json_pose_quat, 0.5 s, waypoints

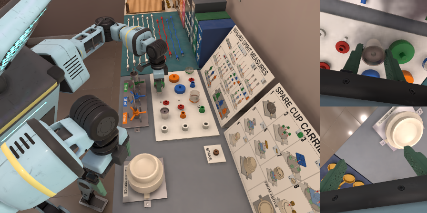R 497 -22 237, 0 0 -100, 0 100 0, 110. L 367 521 52, 0 0 -100, -49 87 0, 40. Base. Camera 737 -219 755, -31 63 -71, 91 41 -4
{"right": {"position": [0.497, -0.022, 0.237], "rotation": [0.000, 0.000, 1.000, 0.000], "gripper": 0.110}, "left": {"position": [0.367, 0.521, 0.052], "rotation": [0.001, 0.252, -0.968, 0.000], "gripper": 0.040}, "base": [0.000, 0.000, 0.000]}

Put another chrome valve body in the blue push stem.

{"left": {"position": [0.335, 0.488, 0.136], "rotation": [0.003, 0.252, -0.968, 0.000], "gripper": 0.032}}
